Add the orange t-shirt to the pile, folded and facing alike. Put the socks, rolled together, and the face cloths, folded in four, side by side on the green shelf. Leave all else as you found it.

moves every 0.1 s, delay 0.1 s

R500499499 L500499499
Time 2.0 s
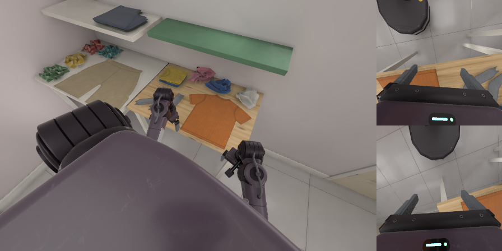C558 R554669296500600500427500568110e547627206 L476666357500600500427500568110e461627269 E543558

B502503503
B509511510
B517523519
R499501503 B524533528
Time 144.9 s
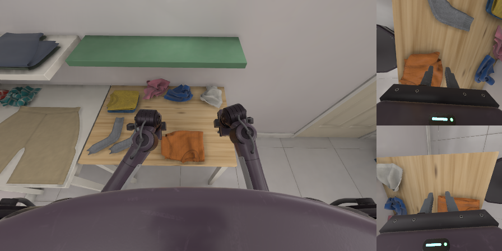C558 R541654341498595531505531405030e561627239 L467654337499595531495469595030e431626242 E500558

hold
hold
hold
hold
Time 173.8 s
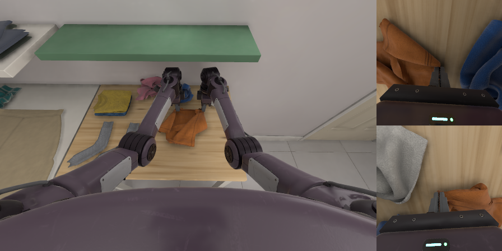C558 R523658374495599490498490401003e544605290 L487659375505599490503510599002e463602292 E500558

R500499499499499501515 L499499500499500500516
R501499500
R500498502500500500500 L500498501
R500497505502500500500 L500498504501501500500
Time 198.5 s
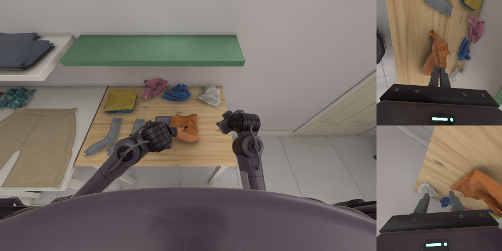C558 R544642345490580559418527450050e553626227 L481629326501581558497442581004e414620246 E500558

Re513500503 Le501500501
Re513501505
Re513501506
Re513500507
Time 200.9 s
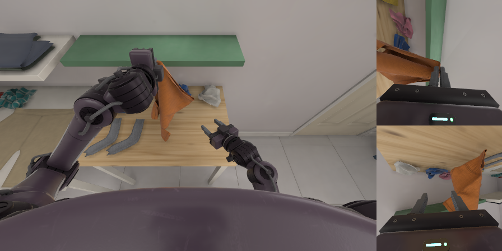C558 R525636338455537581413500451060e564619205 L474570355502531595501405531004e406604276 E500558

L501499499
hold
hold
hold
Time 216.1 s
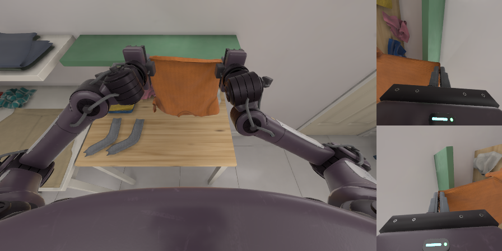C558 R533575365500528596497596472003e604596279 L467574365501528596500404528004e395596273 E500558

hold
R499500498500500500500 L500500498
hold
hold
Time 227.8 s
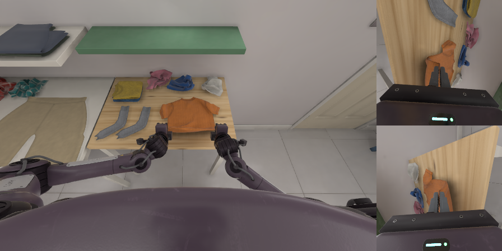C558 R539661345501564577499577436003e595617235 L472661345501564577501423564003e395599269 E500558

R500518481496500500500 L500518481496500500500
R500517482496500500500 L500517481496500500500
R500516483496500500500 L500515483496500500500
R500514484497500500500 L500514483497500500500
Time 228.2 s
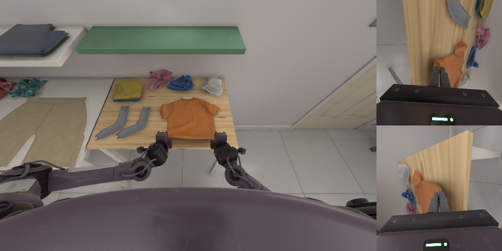C558 R539670336501569573499573431003e596616232 L472670337501569573501427569003e395601267 E500558

R500513484497500500500 L500513484497500500500
R500512485496500500500 L500512486496500501500
R500510487496500500500 L500510487497500501500
R500508489497500500500 L500508488497500500500
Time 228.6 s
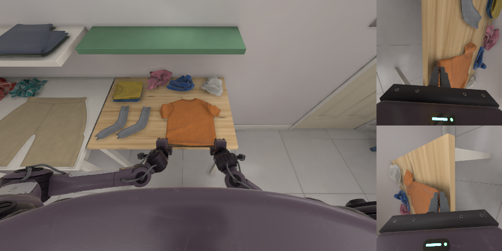C558 R539676330501572569499569428003e596616229 L472676331501573569501431573003e396602265 E500558

R500505493 L500504493
hold
L500500499
hold
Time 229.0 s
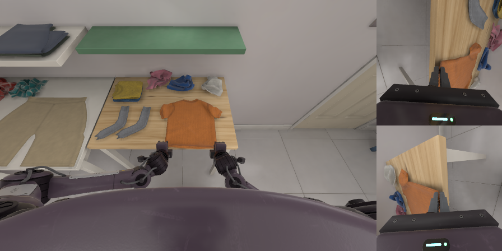C558 R539679327501574567499567426003e596616228 L472678328501574567501433574003e396603264 E500558

hold
hold
R499499499
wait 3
L500500499501500500500
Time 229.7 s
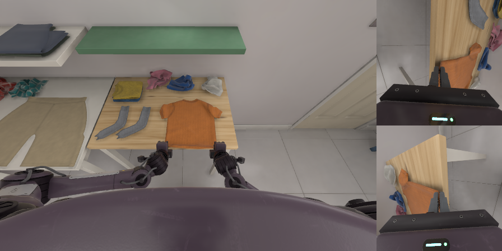C558 R539678327501574567499567426003e596616228 L472678328501574567501433574003e396603264 E500558

R501500499501500500500 L500501499
R501501499 L500501499501500500500
R501502498501500500500 L500501499502500500500
R501501498502500500500 L500501499
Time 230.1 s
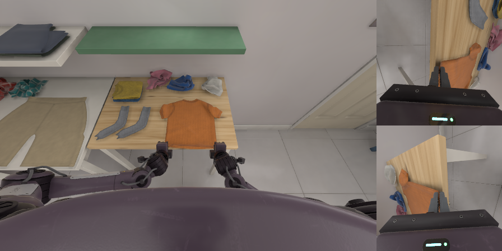C558 R539679327501574568499568426003e596616228 L472679328501573568501432573003e396603264 E500558

R501500498502500500521 L500501498501500500520
L499501498501500500500
R500500498 L500500498501500500500
R500499498 L500499498
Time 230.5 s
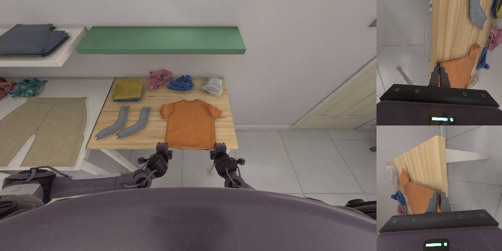C558 R539679327501572569499569428016e597615227 L472680328501572569501431572003e396603264 E500558

R500499498
R500498497 L500498498
R500497496501500500506 L500497496501500500506
R499497495500500500500 L500497494500500500500
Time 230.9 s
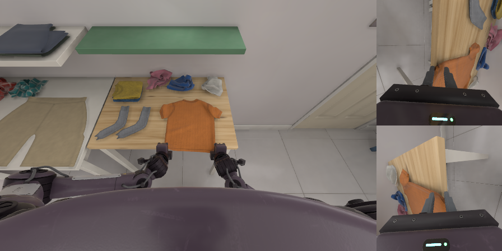C558 R539679326501572569499569428030e597615227 L472679327501572569501431572029e396603264 E500558

R499496493 L500496492
R500495490499500500500 L500495489499500500500
R500494488498500500500 L500494487498500500500
R501493488 L500494488
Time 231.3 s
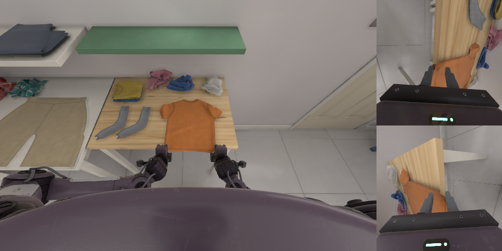C558 R539677323501573568499568427030e598614226 L472677323501573569501431573029e396603264 E500558

R500494490499500500500 L500494490499499500500
R499497494e510495511 L500496494
R500498498e517493525
Re519491530
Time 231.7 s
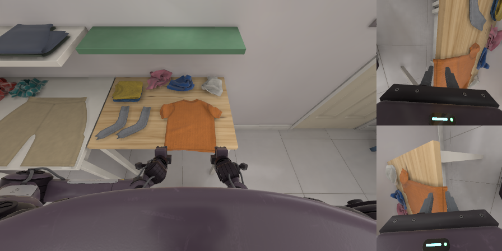C558 R539675320501574567499567426030e601612227 L472676321501574568501432574029e395602264 E500558

Re516490530
Re514489529
Re512489528
Re510489527
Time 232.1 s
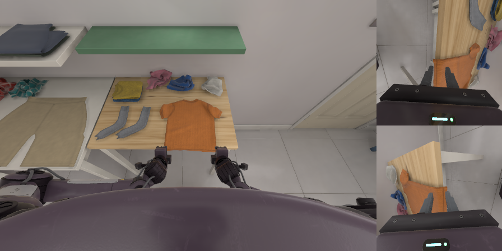C558 R539675320501574567499567426030e608608239 L471676320501574567501433574029e395602263 E500558

Re508489527
Re507488526
Re505488525 L500499499
Re504488524
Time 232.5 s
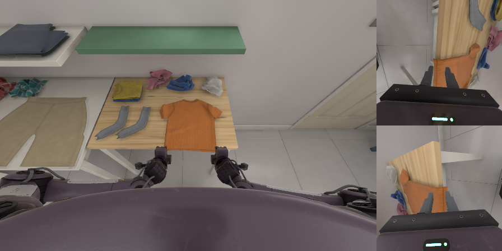C558 R539675320501574567499567426030e612603251 L472676320501574567501433574029e395602263 E500558

Re503488524
Re502488524
Re501487524
Re500487523
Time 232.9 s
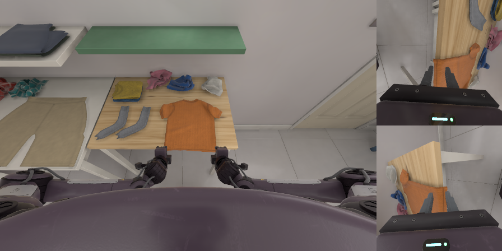C558 R539675320501574567499567426030e613598262 L472675320501574567501433574029e395602263 E500558

Re499487522
R499499498499501501500e499488518 L500498499499499499503
R498497496499506505500 L499495500497497497500
R497495495498510508500 L498492500496494496500
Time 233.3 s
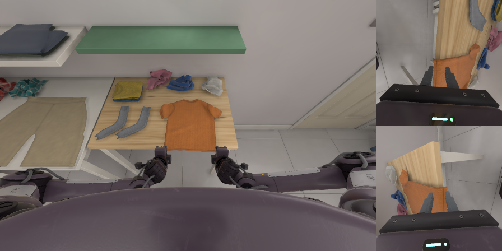C558 R539675319501574567496567426030e613592271 L472675320501575567499433575029e395602263 E500558

R497494494498512510500 L498490501495493495500
R495493496498513511500 L497489503495493495500
R493494496498513511500 L495488505495492495500
R493495497498513510500 L495488507495492494500
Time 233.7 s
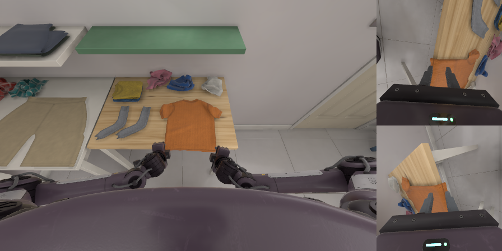C558 R537672318501577564472562427030e613593269 L470671322500579561486440579032e392601259 E500558

R491495497498514510500 L494488508495492494500
R490495496498514511500 L493489508494493494500e509515470
R489496496498513511500 L493490509494493495500e518522469
R489497496498513511500 L493491510495492495500e528527469
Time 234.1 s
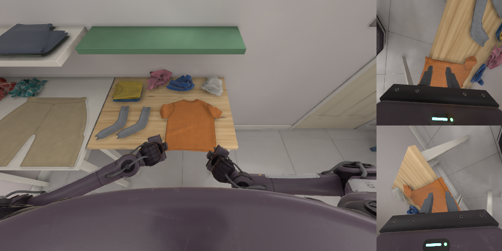C558 R533671317502579561448553433030e612597266 L468666326500584554471449581032e393605248 E500558

R488497496498514511500 L494494511495492495500e536529473
R487498496498514511500 L494496511495490495500
R487499496497514510500 L494498512495487494500
R485500496496515509500e487514495 L495499513496485494500
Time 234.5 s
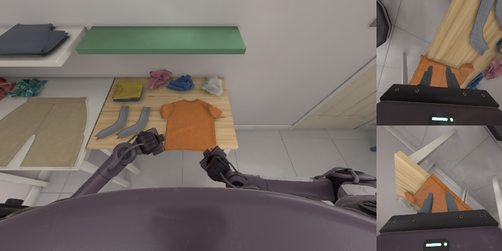C558 R528670316501581558427540445030e609602263 L465664331500589547456458579032e407617236 E500558

R483500495495515508500e483516497 L496500514496484494500
R480500495495515508500e480518496 L496500516496484493500
R479500495495515508500 L496501516496484493500
R478500495495515508500 L497501516496484494500
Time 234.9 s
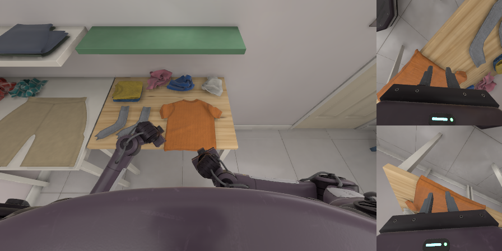C558 R520670314503586551411526462030e602609261 L463665337499592540434469569032e423624235 E500558

R477500494495515508500 L497501516496485494500
R477500494496514508500 L497501516496485494500
R477500494496514508500 L498502515496484494500
R478500494495514508500 L499501514496485494500
